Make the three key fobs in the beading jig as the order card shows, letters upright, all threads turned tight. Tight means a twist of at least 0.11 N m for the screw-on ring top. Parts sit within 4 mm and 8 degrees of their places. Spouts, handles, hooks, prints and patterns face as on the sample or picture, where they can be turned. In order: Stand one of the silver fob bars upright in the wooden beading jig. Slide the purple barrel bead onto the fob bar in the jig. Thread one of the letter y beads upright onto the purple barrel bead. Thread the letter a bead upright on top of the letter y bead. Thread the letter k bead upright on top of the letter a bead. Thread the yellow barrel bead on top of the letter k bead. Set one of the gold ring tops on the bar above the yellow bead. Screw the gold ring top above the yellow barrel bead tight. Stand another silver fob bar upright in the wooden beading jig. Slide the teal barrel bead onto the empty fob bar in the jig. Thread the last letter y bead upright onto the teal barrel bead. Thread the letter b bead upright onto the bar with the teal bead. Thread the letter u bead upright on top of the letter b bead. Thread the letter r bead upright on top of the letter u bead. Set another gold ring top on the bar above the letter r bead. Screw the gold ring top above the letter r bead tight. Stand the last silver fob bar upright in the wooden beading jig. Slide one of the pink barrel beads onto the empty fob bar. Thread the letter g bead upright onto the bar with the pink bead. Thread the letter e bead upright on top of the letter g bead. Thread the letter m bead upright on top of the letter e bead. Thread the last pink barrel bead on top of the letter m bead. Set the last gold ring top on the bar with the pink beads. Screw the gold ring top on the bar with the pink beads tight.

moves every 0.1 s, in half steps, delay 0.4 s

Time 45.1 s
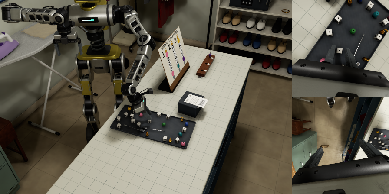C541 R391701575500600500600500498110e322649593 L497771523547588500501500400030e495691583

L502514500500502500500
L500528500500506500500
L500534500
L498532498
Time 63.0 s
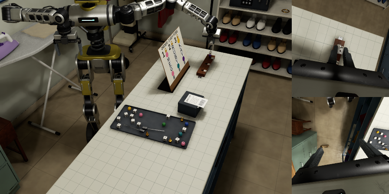C541 R391701575500600500600500498110e322649593 L603744672517588544593500463018e533672680

L500522500
L500534500
L500552500
L500564500
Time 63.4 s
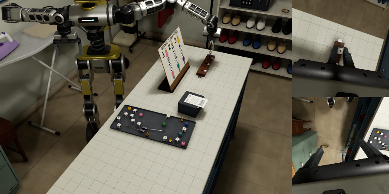C541 R391701575500600500600500498110e322649593 L605744675517588544593500463018e533672681

L500554498
L500534498e503520493
L498516500e500512500
hold
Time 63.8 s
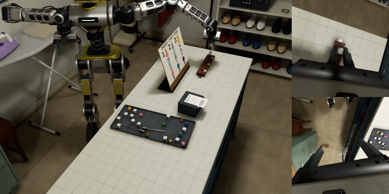C541 R391701575500600500600500498110e322649593 L605752676517588544593500463018e534675679

hold
hold
L500500500500500500513
hold
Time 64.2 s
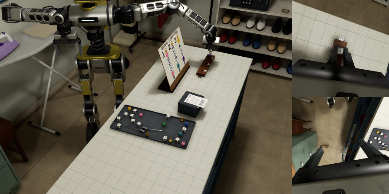C541 R391701575500600500600500498110e322649593 L605760675517588544593500463018e536679676

hold
hold
L497494493
L493486482
L489476459500504500500
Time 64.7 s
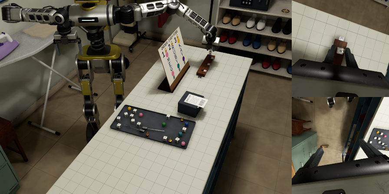C541 R391701575500600500600500498110e322649593 L605760675517588544593500463031e536679676

L486464432498510502500
L488462410498518502500
L492466403498528502500e505494487
L492470401498534502500e502500490
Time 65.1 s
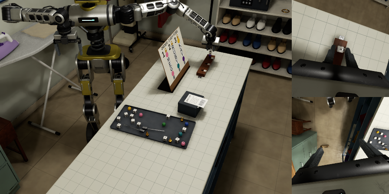C541 R391701575500600500600500498110e322649593 L604759673517588544593500463031e535678676

L488468404500536500500
L487472420502530498500
L490478445502522498500
L493488470500512498500
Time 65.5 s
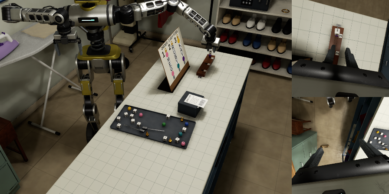C541 R391701575500600500600500498110e322648593 L602751656522589540587500451031e536675674

L498496489500504500500
hold
L500500500500500500500
hold
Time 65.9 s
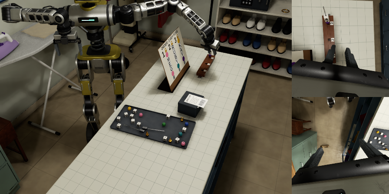C541 R391701575500600500600500498110e322649593 L599745639531589534574500433031e537674672

hold
B500500496
B500500485
B500500468
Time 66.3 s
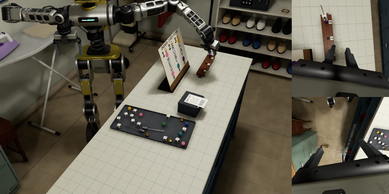C541 R391701575500600500600500498110e322649593 L599744637532589534573500431031e537674671

R498500500 L499500496 B500500453
B500500442
R498500500 L498500498 B500500434
B500500431
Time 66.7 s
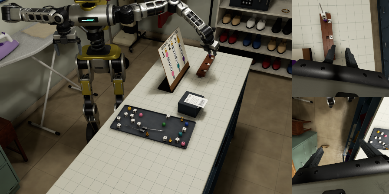C541 R390701576500600500600500496110e320649595 L598744634533589533571500430031e537674669

B500500433
L500500500 B500500439
B500500449
B500500463
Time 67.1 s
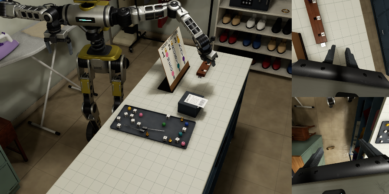C541 R375701580500600500598500480110e310649611 L591745603538589527559500419031e536674648

L502500502 B500500480
R502500500 L504500503
L503500505
hold
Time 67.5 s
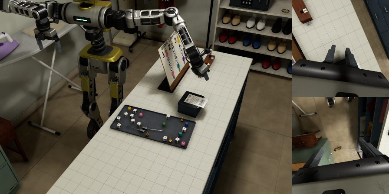C541 R360701588500600500592500462110e302649630 L576744570542588520543500410031e531674625

L500500500
hold
hold
hold
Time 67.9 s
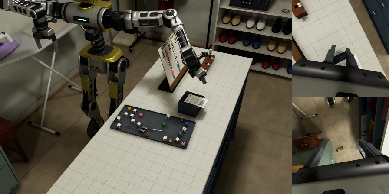C541 R358701590500600500591500459110e301649634 L573744565543588519540500408031e529674621

L494502487500506500500
L486506469500512498500
L474512442500522498500
L464518420500530498500
L458520409501534496500
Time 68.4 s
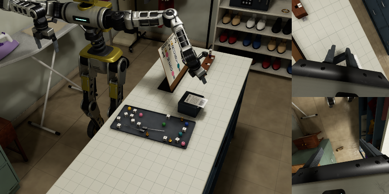C541 R358701590500600500591500459110e301649634 L573744565543589518540500408031e529674621

L455518406501536496492
L453518406501536496500
L453520406501536496500
L455522406499536496500
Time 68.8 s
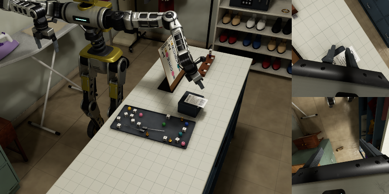C541 R358701590500600500591500459110e301649634 L568747554546588512525500403031e528675614

L456524408499536496500
L456526412499536496500
L455526414497536495500
L457528417497538493500
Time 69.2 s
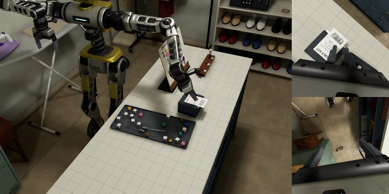C541 R358701590500600500591500459110e301649634 L558751533550587500498501400023e524679601

L460532419497538493500e463520450
L460534423497536495500
L462534424495534495500
L464538430495534495500
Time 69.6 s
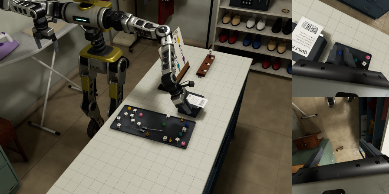C541 R358701590500600500591500459110e301649634 L548757514551585485472500404023e518684589

L465536436497534495500
L474528452497526495500
L484518468496516497500
hold
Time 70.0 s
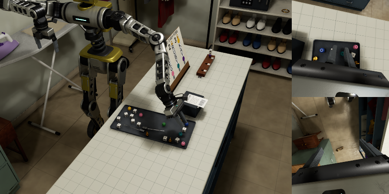C541 R358701590500600500591500459110e301649634 L540764496548582470447500415023e509690579

L499502496500502500500
hold
hold
L496516501500498500500
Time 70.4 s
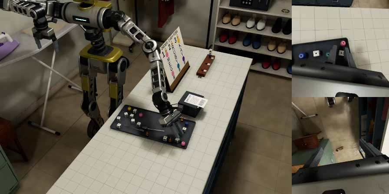C541 R357701590500600500591500459110e301649634 L534770486544580459431500427023e501696573

L492530500500496500500
L492536499
L496532497500498500500
L500518500
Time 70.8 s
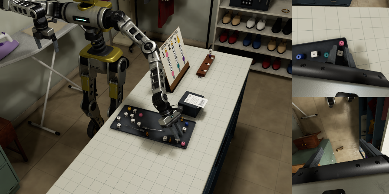C541 R358701590500600500591500459110e301649634 L534770485543580458431500428023e500696573

L500506500
hold
hold
L500500500500500500488
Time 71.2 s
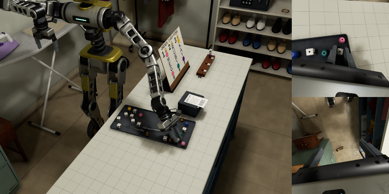C541 R358701590500600500591500459110e301649634 L532777485544580459432500427023e495701570

hold
hold
hold
hold
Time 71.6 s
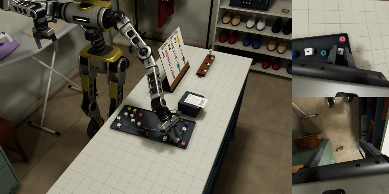C541 R358701590500600500591500459110e301649634 L532778485544580459432500426023e494702570

L500500500500500500504
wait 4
L500484500
L502464502
L513446519502494502500
L524438537505486507500
L539442560510478512500
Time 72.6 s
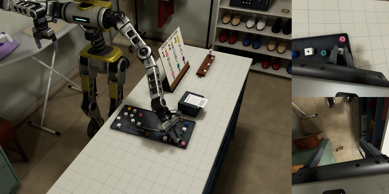C541 R358701590500600500591500459110e301649634 L532778485544580459432500426018e494702570

L551450577512474514500
L555456586509470516500
L554460590509468516500
L554466592508466514500
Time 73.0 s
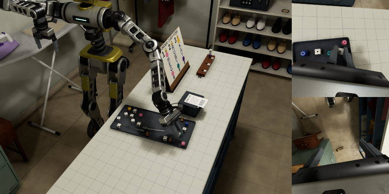C541 R358701590500600500591500459110e301649634 L535768489545581463436500423018e503693575

L554470592506466511500
L555474594504464511500
L553478596504464511500
L551482597503464507500
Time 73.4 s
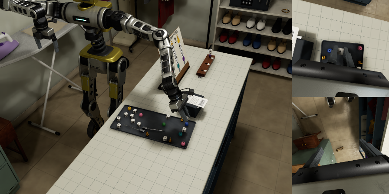C541 R358701590500600500591500459110e301649634 L546758507541588478454499411018e516685586

L550488599501464504500e525484562
L548492601502464502500e522488565
L546494600502464502500
L546498602500464500500
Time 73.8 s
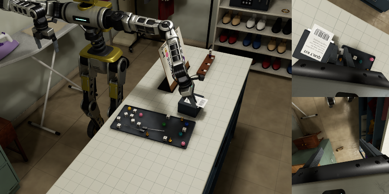C541 R358701590500600500591500459110e301649634 L558752527538592492479500402018e524680599

L545502604500464498500
L541502604501464496500
L539502605503466494500e504486554
L537502605503468494500e502490553
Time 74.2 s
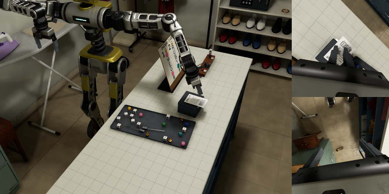C541 R358701590500600500591500459110e301648634 L568749549536593502506500400018e528676613

L535504604503468494500e499486549
L535502606503468493500e497486548
L535502606505470493500e495490546
L532500608505470493500
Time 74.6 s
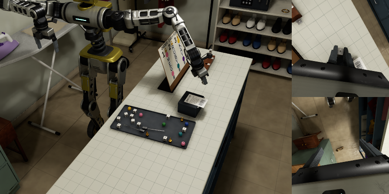C541 R358701590500600500591500459110e301649634 L577750572537592513532500405018e530672626

L532500608505470493500
L531498608505472495500
L529496607505474495500e493496537
L529494607507474493500e493502535
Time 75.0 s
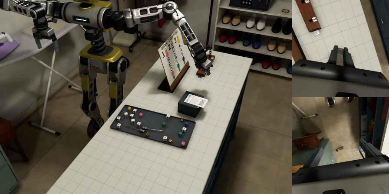C541 R357701590500600500591500459110e301649634 L585750595537590524554500416018e529669636

L528494609507474493500e494504531
L529492607507476495500e495504526
L527490607507476495500e495508526
L527488607505476495500
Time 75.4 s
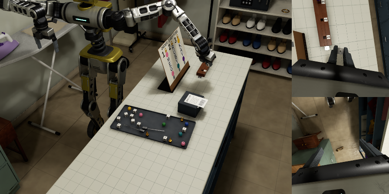C541 R358701590500600500591500459110e301649634 L592750619535587535570500429018e528667644

L527486607505476497500
L525486604507478497500
L522486598507480497500
L516488574505484497500
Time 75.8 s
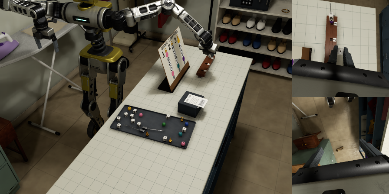C541 R358701590500600500591500459110e301649634 L597748642531583546583500444018e526668651

L511492547504490499500
L506496522
hold
hold
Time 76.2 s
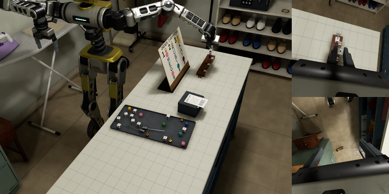C541 R358701590500600500591500459110e301649634 L603746665524581553591500458018e526672654

L503500519
L504502533
L503504527
L502508509
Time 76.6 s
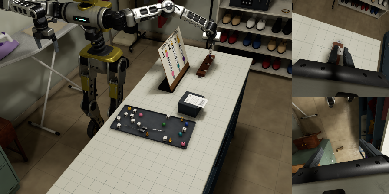C541 R358701590500600500591500459110e301648634 L604745671522580556593500463018e526674653

L500518498
L501526496
L500536500
L500544500
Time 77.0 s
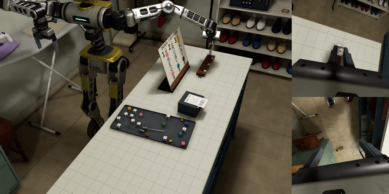C541 R358701590500600500591500459110e301648634 L605745676522580556593500463018e526675655

L500538500
L500526498
L500512500
hold
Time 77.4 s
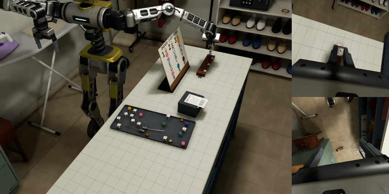C541 R358701590500600500591500459110e301648634 L605750676522580556593500463018e526679654

hold
hold
L500500500500500500513
hold
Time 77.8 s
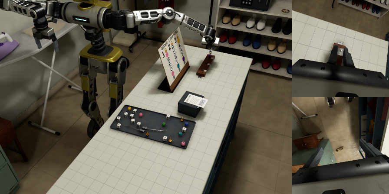C541 R358701590500600500591500459110e301648634 L605756676522580556593500462018e527684652

hold
hold
L497494493
L492486480
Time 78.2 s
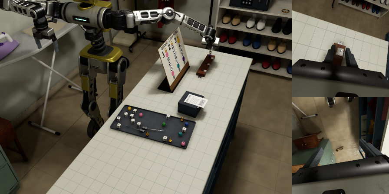C541 R358701590500600500591500459110e301648634 L605756676522580556593500462031e527684652

L485476461500504500500
L483470440502510498500e496450509
L483474428505520497500
L489486427505530497500
L493494429507536497496
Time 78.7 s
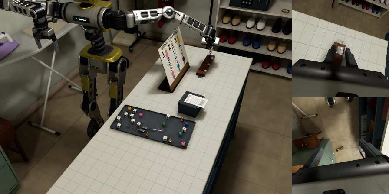C541 R358701590500600500591500459110e301648634 L604755674523580556593500462031e527682653

L493496429507538495500
L489494427505538495500
L487494428505538497500
L487494428503538496500e497480495
